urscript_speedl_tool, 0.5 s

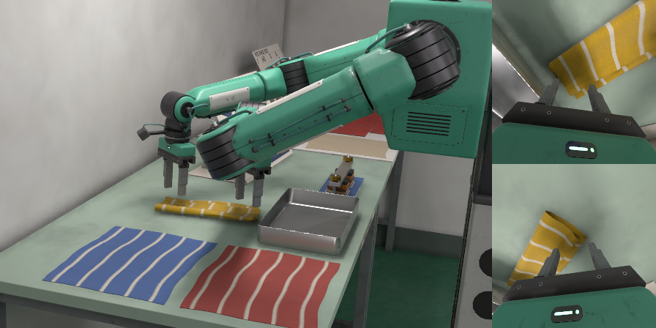R -148 568 1815, -1 100 -1, -58 0 81, 59. L 41 568 1754, 1 100 0, -60 1 80, 60. Base. Camera 614, 2 26 96, 100 -6 0

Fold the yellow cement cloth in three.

speedl(in_tool([0.019, -0.022, 0.005, 0.01, 0.00, -0.63]), a=5) # right
rq_move(129) # right
speedl(in_tool([0.007, -0.004, 0.006, -0.01, 0.00, -0.64]), a=5) # left
rq_move(129) # left
set_base([0.000, 0.000, 0.000])
